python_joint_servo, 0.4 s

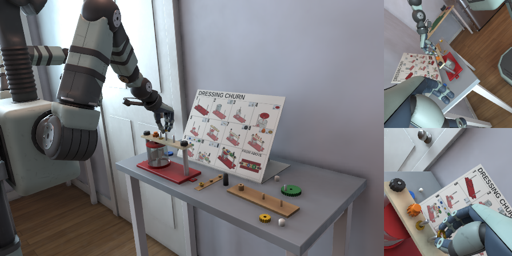R joints 160 2 33 124 23 1 8, 471 -54 167, 6 1 -100, 98 18 6, 9, tips 13 29 104, 20 52 105, 5 51 105, -8 36 46. L joints 168 46 1 89 32 -73 -122, 423 378 229, 0 0 -100, -16 99 0, 35, tips 13 -15 104, 20 -63 105, 5 -63 105, -8 -34 56. Torso joints 681. Base. Camera -184 -902 469, 66 70 -27, 72 -69 -7
right.servo_j([2.785, 0.034, 0.576, 2.158, 0.401, 0.019, 0.140])
right.gripper.move(0.009)
right.move_thumb(0.013, 0.029, 0.104)
right.move_index(0.020, 0.052, 0.105)
right.move_middle(0.005, 0.051, 0.105)
right.move_ring(-0.008, 0.036, 0.046)
left.servo_j([2.938, 0.810, 0.018, 1.558, 0.560, -1.279, -2.135])
left.gripper.move(0.035)
left.move_thumb(0.013, -0.015, 0.104)
left.move_index(0.020, -0.063, 0.105)
left.move_middle(0.005, -0.063, 0.105)
left.move_ring(-0.008, -0.034, 0.056)
torso.move(0.681)
base.move(0.000, 0.000, 0.000)

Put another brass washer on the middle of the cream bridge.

right.servo_j([2.767, 0.027, 0.571, 2.165, 0.399, 0.045, 0.144])
right.gripper.move(0.000)
right.move_thumb(0.013, 0.039, 0.101)
right.move_index(0.019, 0.048, 0.104)
right.move_middle(0.005, 0.046, 0.103)
left.move_thumb(0.013, -0.015, 0.105)
